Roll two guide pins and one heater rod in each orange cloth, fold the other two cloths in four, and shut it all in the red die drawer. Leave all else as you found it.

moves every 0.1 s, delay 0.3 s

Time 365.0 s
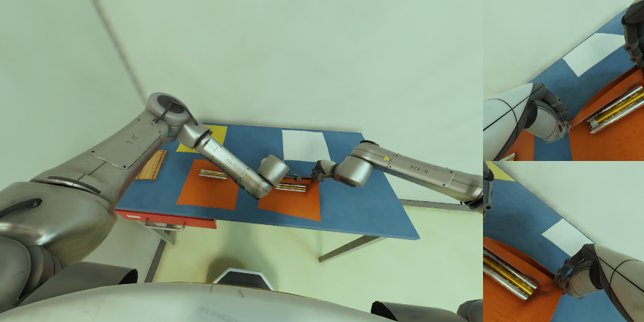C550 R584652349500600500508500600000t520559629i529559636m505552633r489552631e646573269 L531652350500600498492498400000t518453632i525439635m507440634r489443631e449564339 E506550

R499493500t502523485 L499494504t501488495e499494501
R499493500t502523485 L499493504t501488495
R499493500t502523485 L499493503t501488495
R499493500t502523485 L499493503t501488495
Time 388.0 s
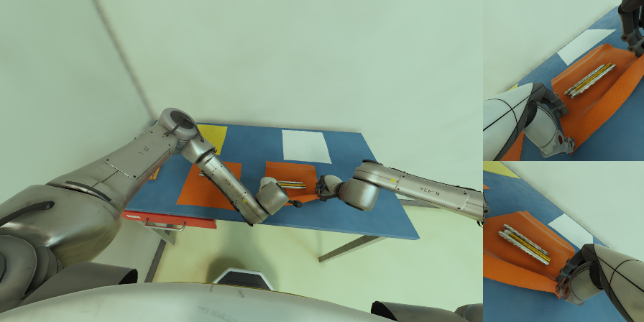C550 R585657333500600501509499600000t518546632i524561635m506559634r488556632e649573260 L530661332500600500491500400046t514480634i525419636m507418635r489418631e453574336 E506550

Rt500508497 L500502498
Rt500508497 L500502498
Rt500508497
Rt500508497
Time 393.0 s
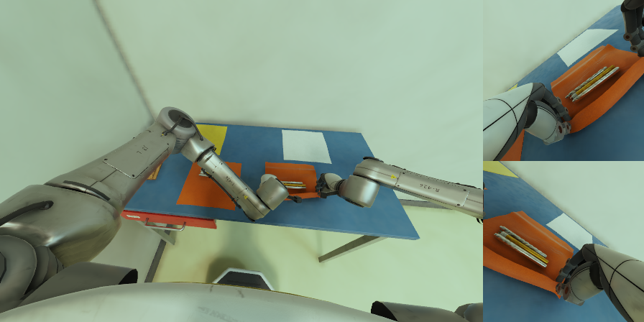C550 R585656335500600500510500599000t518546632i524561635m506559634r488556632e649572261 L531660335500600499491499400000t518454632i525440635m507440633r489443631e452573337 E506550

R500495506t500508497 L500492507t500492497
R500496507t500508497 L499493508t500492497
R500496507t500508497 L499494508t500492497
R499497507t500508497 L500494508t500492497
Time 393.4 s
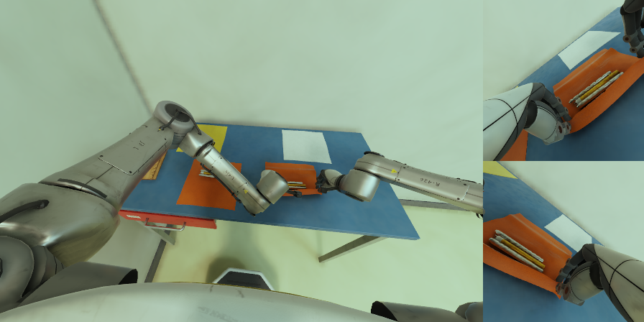C550 R586654338500600500510500600000t518546632i524561635m506559634r488556632e648571263 L531657338500600498491498400000t518454632i525440635m507440634r489443631e451569338 E506550

R500497507t500508497 L500495508t500492497
R500499507t500508497 L500496509t500492497
R500500507t500508497 L500496509t500492497
R500501507t500508497 L500497509t500492497
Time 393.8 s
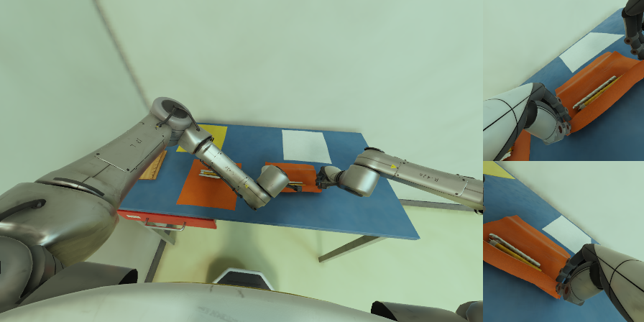C550 R586653342500600500510500600000t518546632i524561635m506559634r488556632e648571265 L531654343500600498491498400000t518454632i525440635m507440634r489443631e450566338 E506550

R500502507t500508497 L500499509t500492497e501495501
R499503506t500508497 L500501509t500492497
R499503506t500508497 L500503508t500492497
R500504505t500508497 L500504508t500492497
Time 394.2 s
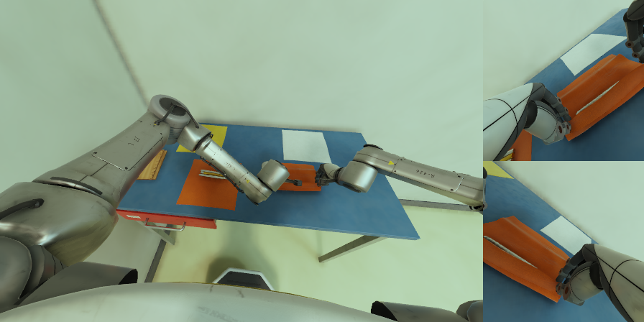C550 R587653345500600500510500600000t518546632i524561635m506559634r488556632e647571266 L532653346500600498491498400000t518454632i525440635m507440634r489443631e449566339 E506550

R500504505t500508497 L500505508t500492497
R500505504t500508497 L500505507t500492497
R499506504t500508497 L499506506t500492497
R499507503t500508497 L499507504t500492497
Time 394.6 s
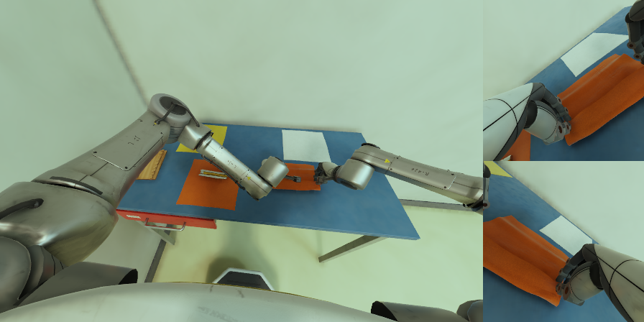C550 R587655348500600500510500600000t518546632i524561635m506559634r488556632e646573268 L532654350500600498491498400000t518454632i525440635m507440634r489443631e450565339 E506550

R499506503t500508497 L499508504t500492497
R499503501t500508497 L499505502t500492497
Rt500508497 Lt500492497
Rt500508497 Lt500492497
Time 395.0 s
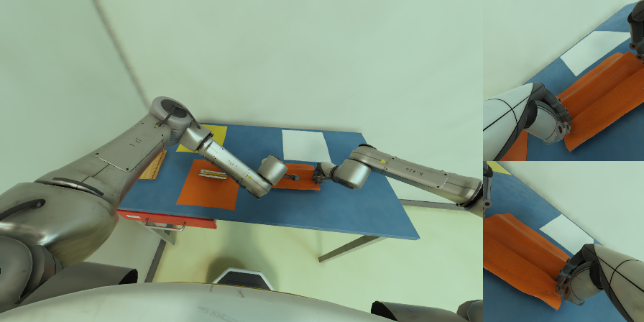C550 R587658350500600500510500600000t518546632i524561635m506559634r488556632e645575269 L532657353500600498490498400000t518454632i525440635m507440634r489443631e450567338 E506550

Rt500508497 Lt500492497
Rt500508497 Lt500492497
R500500500t500508497 L499501500t500492497
R500502501t500508497 L499502501t500492497
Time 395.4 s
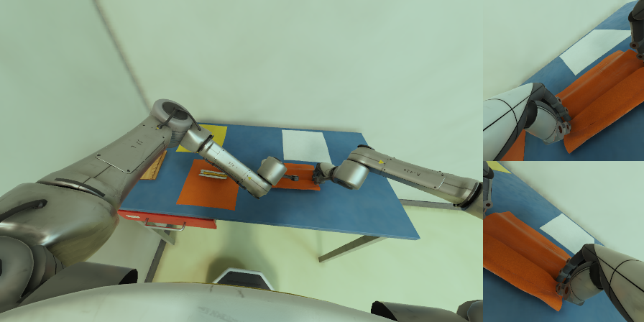C550 R587659351500600500510500600000t518546632i524561635m506559634r488556632e644575270 L533659354500600498490498400000t518454632i525440635m507440634r489443631e450568338 E506550

R500503501t500508497 L499503501t500492497
R499503501t500508497 L499503500t500492497
Rt500508497 Lt500493497
R499500499t500508497 Lt500493497
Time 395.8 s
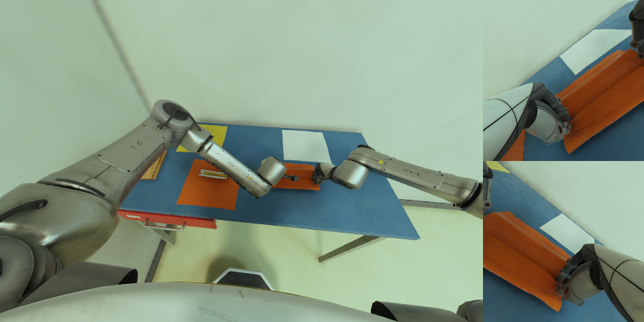C550 R587659351500600500510500600000t518546632i524561635m506559634r488556632e644576270 L533659355500600498491498400000t518454632i525440635m507440634r489443631e450569338 E506550

Rt500508497 Lt500493497
Rt500508497 Lt500492497
Rt500508498m500498500 Lt500493498
Rt499502499i500498499m500502500r500504500 Lt499498499i499502499m500497500r500496500
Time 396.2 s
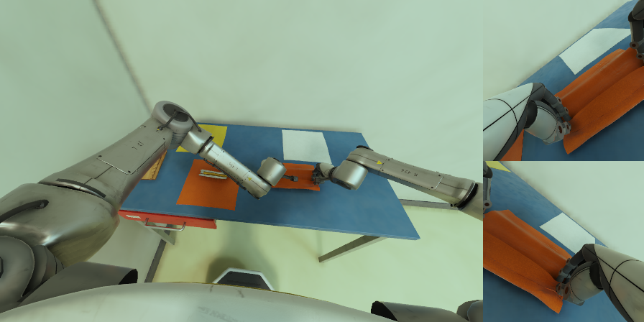C550 R587661351500600500510500600000t518546632i524561635m506559634r488556632e644576270 L533660355501600498490498400000t518454632i525440635m507440634r489443631e450569338 E506550

Rt498491501i500506500m500509501r500511500 Lt498509501i500494500m500491501r500489500
Rt497484501i500511500m500513501r500516500 Lt497516502i500488501m500488502r500490499
Rt497483502i500512501 Lt497517502i500488501m500490502r500489500
Rt498489501 Lt498511501i500492501r500492500
Ri500503500m500502500 Lt499504500m500498500
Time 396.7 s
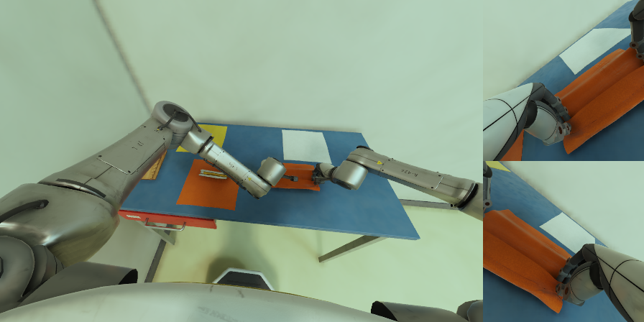C550 R587661351500600500510500600011t517539633i524565635m506567635r488566632e644576270 L533660355501600498491498400011t517461633i525435635m507433635r489435631e450570338 E506550

hold
hold
Rt500499500
hold
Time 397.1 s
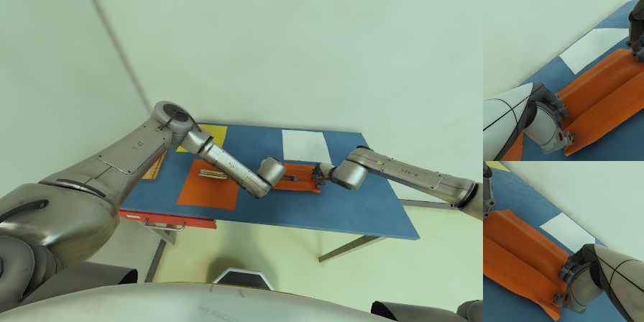C550 R587661351500600500510500600027t515529634i524573635m506572635r488573632e644576270 L533660355501600498491498400028t515471634i525427636m507427635r489427631e450570338 E506550

hold
R499493499t500499501 L499494500
R499488499 L499489500e501490502
R499485499 L499486499
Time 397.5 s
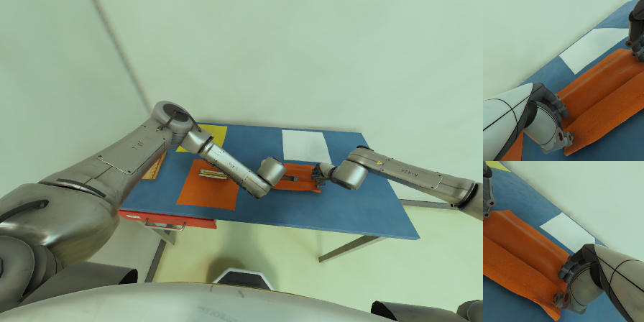C550 R587661351500600500510500600028t515529634i524573635m506572635r488573632e644576270 L533660355500600498491498400028t515471634i525427636m507427635r489427631e450570338 E506550

R499486499t500501500 L499485498
R499486499 L498486499
R499486499 L499486499
R498486499 L499486499
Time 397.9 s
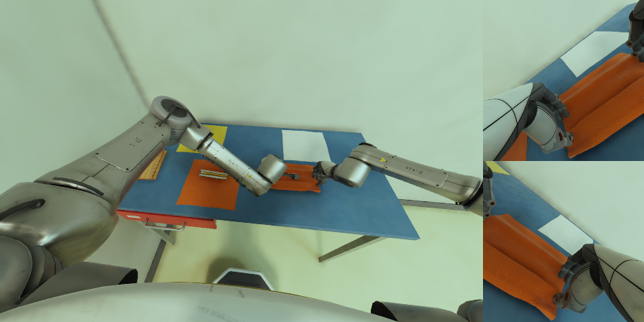C550 R587656351500600500510500600029t515528635i524573635m506572635r488573632e645574270 L533656355501600498491498400028t515471634i525427636m507427635r489427631e450566338 E506550

R499487499 L499487499
R499491499 L499492499
L499496499
hold
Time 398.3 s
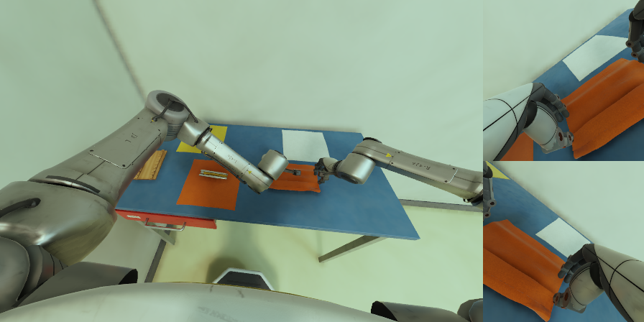C550 R587651351500600500510500600028t515528635i524573635m506572635r488573632e646571270 L532651355501600498491499400028t515471634i525427636m507427635r489427631e449563339 E506550

hold
R501500509t500499499i500501500m500502500r500502500 L501500509t500501500i500499500m500499500r500498500e504498500
R502500518 L504501519t500502500i500498500m500498500e506497500
R503501522t500497500i500502500m500503500r500503500 L505502523t500503500i500497500m500497500r500497500
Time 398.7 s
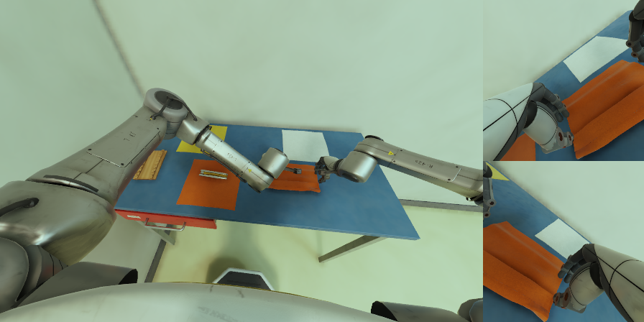C550 R587649351500600500510500600028t515528635i524573635m506572635r488573632e646570270 L533649355501600498491498400028t515471634i525427636m507427635r489427631e448562339 E506550

R503503521 L504503522t500502500i500499500m500498500r500499500
R502504519500500500500t499497500i500503500m500503500r500503500 L503503521500500500500t500503500i500498500m500498500r500498500
R501504518 L502504519
R501507519 L502506519i500498500m500498500r500498500
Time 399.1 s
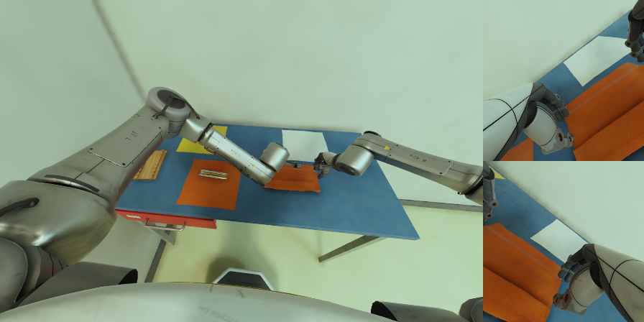C550 R589650359500600500510500600032t515527634i524574635m506575635r488575632e644571273 L534650363500600498490498400032t515473634i525425636m507425635r489424631e450561339 E506550

R501510519 L502509520m500499500e508506498
R500512514 L500512517
R500513508 L500514511
R500512503 L500514504
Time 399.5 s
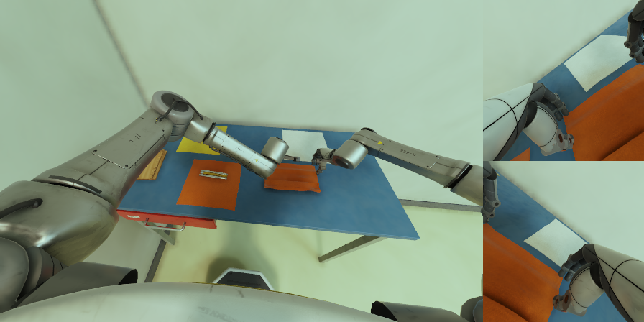C550 R590654368500600499510501600037t514524634i525577635m506577635r488578632e641573278 L536653372500600498490498400036t514475634i525423636m507423635r489423631e452563339 E506550

R499511500 L499512500
R498508498 L498508499
R499506498 L498507499
R500504499 L499505499
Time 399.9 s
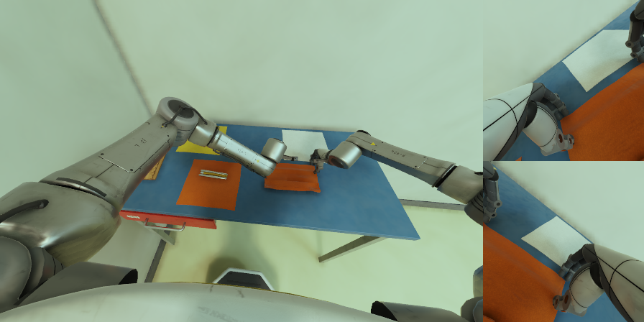C550 R590659371500600499510501600037t514524634i525577635m506577635r488578632e638576281 L536659376500600498490498400037t514476634i525423636m507423635r489422631e455567337 E506550

R499502499 L499503499
R499502499
L499502499499500500500
hold
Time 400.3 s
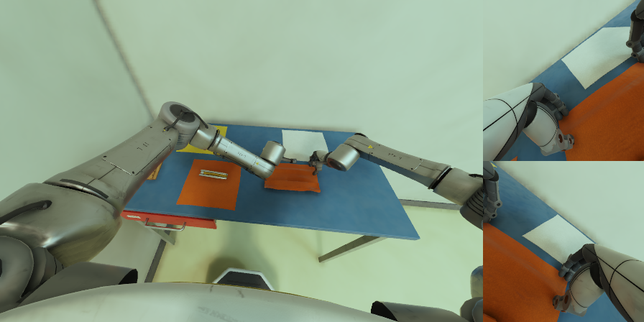C550 R590662371500600500510500600037t514524634i524577635m506577635r488578632e637578281 L536662376500600498491498400036t514476634i525423635m507423635r489422631e455570337 E506550

Ri501501500
Rt500502500i501500500m500499500r500498500 Lt500499500i500501500m500501500r500502500
R499501498t500504500i500499500r500496500 L499501498t500497500i500502500r500505500
R499501497t501509499i499496500m500498500r500495500 L499501497t501491498i500505499m500502499r500506500
R499501497t501514497i499493499m500497499r500496500 L499501497t501486497i500508498m500504499r500505500
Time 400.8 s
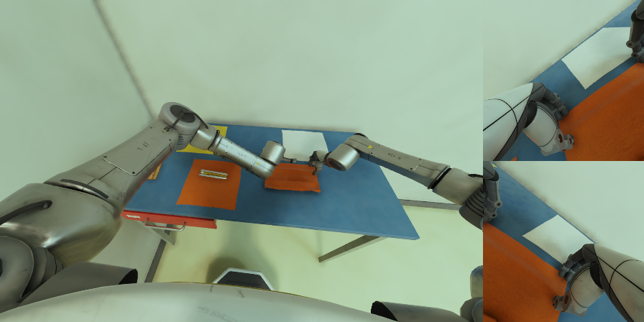C550 R590662372500600500510500600037t514524634i525577635m506577635r488578632e637579282 L537662377501600498491498400036t514476634i525424635m507423635r489422631e455570337 E506550

R499501497t501513497i499493499m500496499r500497500 L499501496t501487497
R499501496t500510498i500494499r500497500 Lt500492498i500505499m500503500r500502500
R499500496t500506499m500497500r500497500 L498500497t499495499i500503500m500503500r500502500
Rt499504499i500496499m500497500r500497500 L498499497t499497500i499503500r500503500
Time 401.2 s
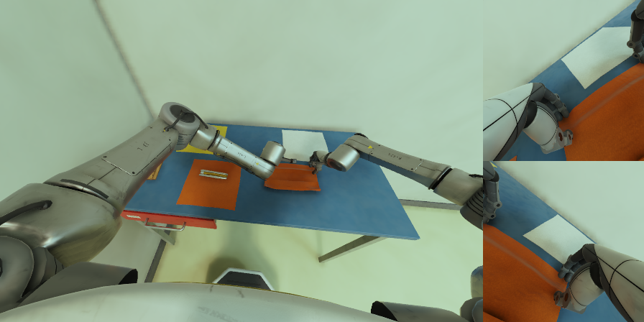C550 R590662371500600500510500600024t516534633i524572635m506575634r488573632e637578281 L536662376501600498491498400022t516466632i525429634m507426634r489428631e455570337 E506550

R499499497t499503499m500497500r500497500 L498499497t499497500i499503500m500502500
R499499497t499503500i500497500m500497500r500497500 L499499497t499497500i500503500m500502500r500503500
R499499497t499502500 L499499497t499496500i500504500m500503500r500503500
R499499497t499502500i500498500m500498500r500498500 L499499497t499497499
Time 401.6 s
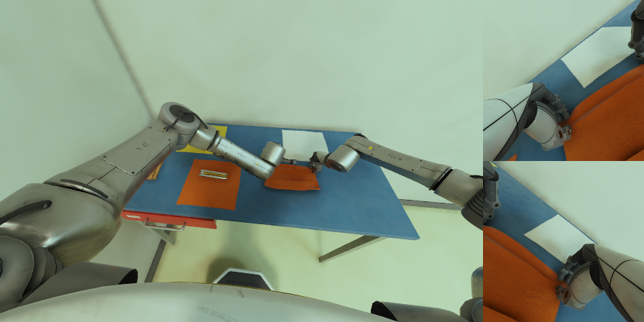C550 R590662370500600500510500600010t517542631i524566633m506570634r488569632e638578280 L536662375500600498491498400012t517460631i524433634m507430634r489432631e454570337 E506550

R499499497t499503499i500497499m500498500r500498500 L499499497t499497499i500503499m500503500r500503500
R499499497t499503499m500498500r500498500 L499499497t499497499i500503499m500503500r500503500
R498499497t499503499m500498500r500498500 L498499497t499498500e502499500
Rt499502500i500498500 Lt499498500e502499500
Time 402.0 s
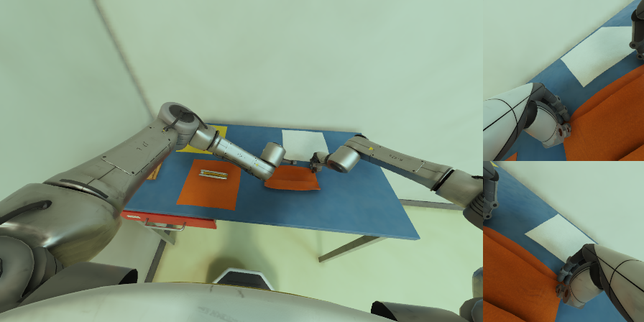C550 R590662369500600500510500600006t518544631i524564634m506568634r488566632e638578280 L536662374500600497491497400005t518456631i524437634m507433634r489434631e454570337 E506550

Rt499502500m500498500r500499500 Lt499498500i500502500m500502500r500501500
R499499499t499502500i500498500r500499500 Lt499497499r500502500
Rt499503499i500497500m500498500r500498500 Lt499497499i500502500m500502500
Rt499503499m500498500 Lt499497499i500503500m500502500r500502500
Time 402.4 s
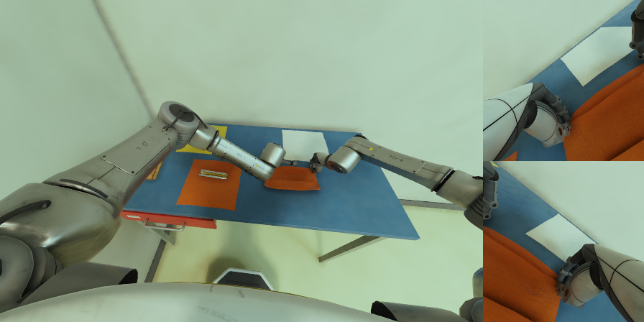C550 R590662368500600500510500600003t518545631i524563633m506566634r489564632e638578279 L536662374500600497490498400001t518455631i524439633m507435634r489437631e454569337 E506550

Rt499504499m500497500r500498500 Lt499498500
Rt499504499i499497499 Lt499500500r500501500
Rt499503499r500498500 Lt499500501i500501500r500502500
Rt499501500i500498500 Lt499502501i500499500
R499499499498500500500t499497501i500500501m500499500 L499499500498500500500t499504502i500498501m500499501
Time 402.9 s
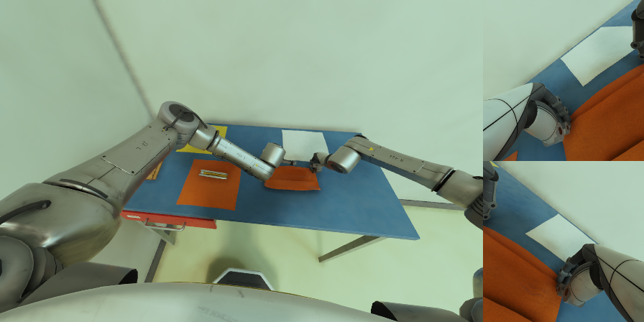C550 R590662369500600500510500600001t518546631i525562634m506564635r489562632e638578279 L536662374500600497491497400000t518453631i524441634m507438634r489440631e454569337 E506550

R499498501493500501500t499496502i500501501 L499498500493500501500t499505502r500501500
R499498502489500501500i500501500 L499497500489500501500
R499497501487500501500t499495501i500503500m500502500r500503500 L499497500488500501500t499505501i500497501m500498501r500497500
R499497499489500501500t499494501i501504500m500503500r500506500 L499497499490500501500t499505501i500496501r500494500
R498497497t498490501i501507501m500506501r500510500 L499497497t498509501i500492501m500494501r500489500e505494500
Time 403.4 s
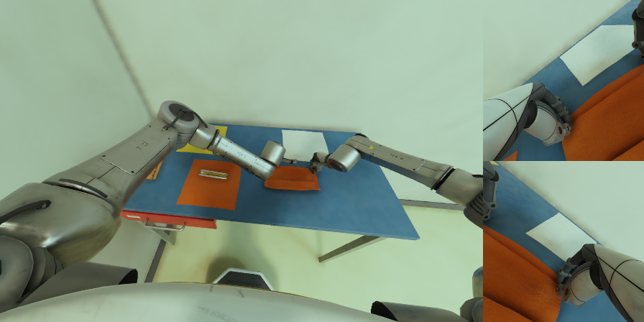C550 R590662369500600495510505599002t518544632i524561635m506563635r489560632e638577281 L536662374500600493491493401002t517457633i524439634m507438635r489441631e455569337 E506550

R499498496t499494501i500504501m500503501r500505500 L499497496t499504500i501496500m500498500r500495500
R499498495501500500500t499494501i500505501m500505501r500506500 L499498495501500500500t499505500i501494500m500495500r500494500
R499499495503500500500t500498500m500502500r500502500e501505497 L498499495502500500500t500501500i500499500m500499500r500499500
R498499495504500500500t499495500i500506500m500505500r500505500e502506495 L498499495503500500500t499504500i500496500m500496500r500496500
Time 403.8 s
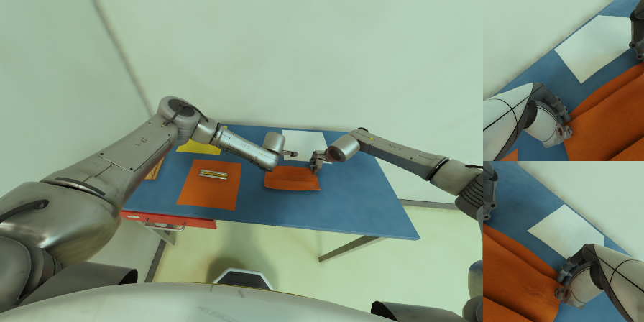C551 R590661368498598481510519598013t516537634i525565635m506566635r489566632e635576285 L536661373499598480491479403012t516463634i524436635m507435636r489436631e456566337 E506550

R498500495505500499500t500499500i500503500m500501500r500501500 L498500496505500499500t500502500i500499500m500498500r500498500
R499500495506500499500t499496500i500506500m500503500r500503500 L498501496506500499500t499505500i500495500m500495500r500495500
R499501496506500499500t499495500i500507500m500505500r500505500 L498501495507500499500t499507500i500494500m500493500r500493500
R499501496506500499500i500507500 L499501496507500499500t499506500i500494500
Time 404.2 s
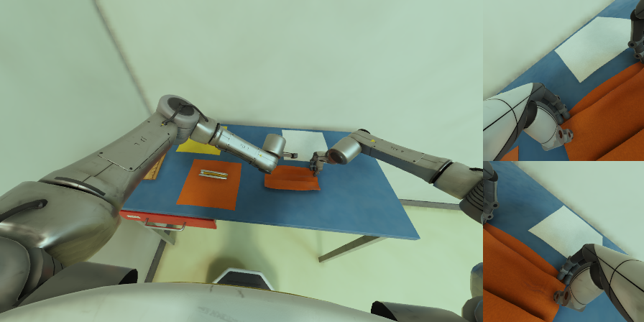C550 R590661367498599484509516598023t515531634i525570635m506571635r488571632e637576283 L536661371499598482491482402020t516467634i525431635m507431636r489431631e455565338 E506550

R498502497506500499500i500506500 L499502498506500499500i500495500
R498502498505500500500m500502500 L499502499504500500500i500498500
R499501499503500500500 L499502499503500500500
L499501499m500499500
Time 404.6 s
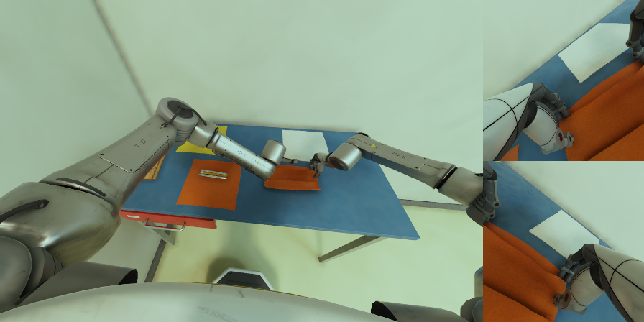C550 R590661366499600493510507599034t515526634i525577635m506575635r488576632e639577280 L536661371500600492490492401033t514474634i525425635m507424636r489424631e454568338 E506550

R499501500i501500501m501502500
hold
hold
Ri500500501
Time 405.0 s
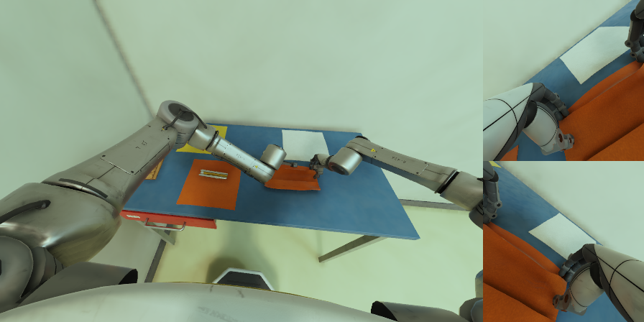C550 R590661366500600498510502600037t514525634i525579635m506576635r488577632e639578278 L536662371500600497490497400035t514475634i525424635m507424635r489423631e454569338 E506550

Rm499499500
Li500499501
Rt500501500i500498500r500498500 Lt500498500i500501500m500501500r500502500
R499501497t500503499i500496499r500496500 L499501498499500500500t500496499r500505500
R499501496498500500500t501509498i500493498m500499499r500494500 L498501497498500500500t501492498i500503499m500502499r500506500
R499501496t501514497i499491498m500497499 L498500496t500498500i500502500m500502500r500502500
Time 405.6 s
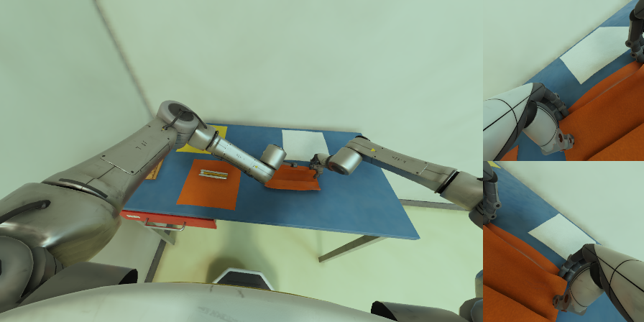C550 R590661366499600499510501600036t514525634i525577636m506577635r488577632e639578278 L536662371500600497490497400035t514475634i525424635m507424635r489423631e454569338 E506550

R499500497498500500500t501513497i499492498m500497499 L499500497498500500500t500498500m500501500r500502500
R499500496498500500500t500508498m500497500r500498500 L499500497t499503501i500499501m500500501r499500500
R499499497t499505499i500496500m500497500r500498500 L498500496498500501500t500499501i500502501m500503501r500502500
R499499497498500500500t499503499r500498500 L498500496i500501500m500500501r500502500
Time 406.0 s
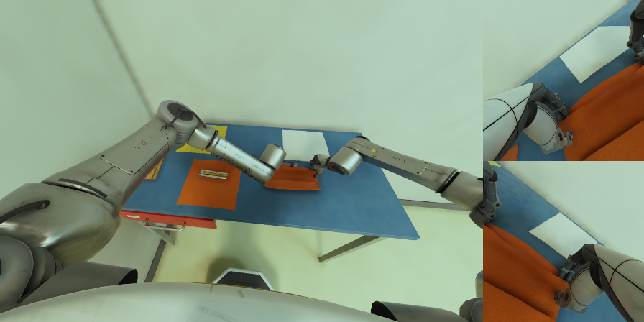C550 R589662365499600497510503599021t516535632i524570634m506575634r488572632e639578278 L536662370500600495491496401028t515470633i525426635m507426635r489428631e454569337 E506550

R499499497t499503500m500498500r500498500 L499500496498500500500t500493499i500505499m500502499r500503500
R498499497498500500500t499504499i500497499m500497500r500497500 L499500496498500500500t501486496i499508498m500504498r500504500
R498499497t499504499i500496499 L498500496498500500500t501486496i499508498m500505498
R499499497499500500500t499505499m500497500r500497500 L499499497498500500500t500490497e503497500
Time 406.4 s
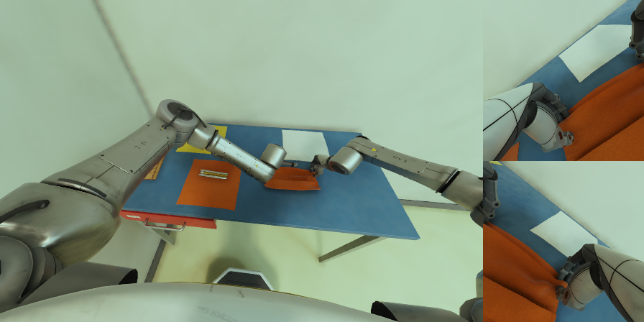C550 R589662364499600495510505599013t517540631i524566634m506572634r489569632e639577278 L536662369500600494491494401027t515470634i525428635m507427636r489429631e454568338 E506550

R499499497499500500500t499505499 L499499497t499496499m500502500r500502500
R499499497499500500500t499504499i499497499m500498500 L499498497499500500500t499498500i500502500m500502501
R498499497499500500500t499504499m500497500r500499500 L498499497t499498500r500502500
R499499498499500500500t499504499i500497500r500499500 L498499498499500500500t499498500i500502500m500502500r500502500
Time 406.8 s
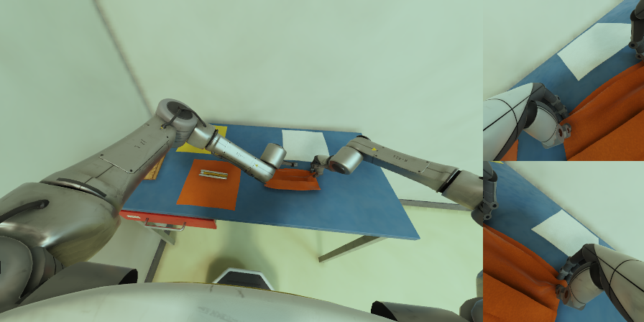C550 R589662363499600493510507599008t517542631i524563634m506570634r489566632e640577278 L536662367500600491491491401007t518456631i524436633m507432633r489433631e454568337 E506550

Rt499505499 Lt499497500i500503500m500503500r500503500
Rt500505498i500496499r500498500 Lt499497499m500503499
Rt500506498i499496499m500497499 Lt499497499i500503499r500502500
Rt500506498i499496499r500498500 Lt499496499i500504499m500502499r500502500
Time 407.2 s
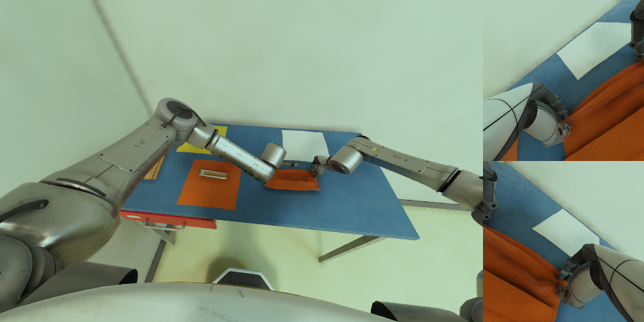C550 R589662362499600491510509599008t517542632i524563634m506569635r489565632e640577278 L535662367500599489491489401003t518455631i524437633m506434634r489435631e454568338 E506550

Rt500506498 Lt499497499
Rt500506498 Lt499496499
Rt500506498m500497499 Lt499497499m500501500r500501500
Rt500507498 Lt499496499
Rt500507498 Lt499496499i499504499m500501500r500501500
Rt500507498 Lt499495499m500502500
Rt500507498i500495498 Lt500495498i499505499r500501500
Rt500507498i500495499r500499500 Lt500495498r500501500
Rt500507498 Lt500494498i500506498m500502500r500502500
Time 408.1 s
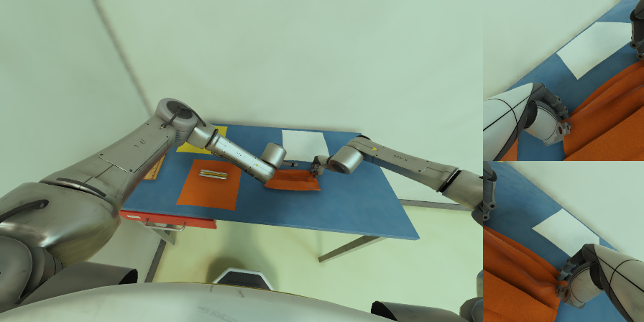C550 R589662362499600491510509599007t517542632i524562634m506568634r489562632e640577278 L535662367500599489491489401000t518454632i524438634m507438634r489440631e454568338 E506550

Rt500507498m500496500 Lt500494498
Rt500508497m500496499 Lt500494498
Rt500508497i499495498r500499500 Lt500493498
Rt500509497m500496499 Lt500493498i499506498m500502499
R498498498t500509497 L499497499t500493497
R498494497501500500500t500509497 L498493497501500500500t500493497r500501500
R499490496502500499500t500507498 L498490496502500500500t500493498
R499489495502500499500t500507498m500499500r500499500 L498489494502500500500t500493498
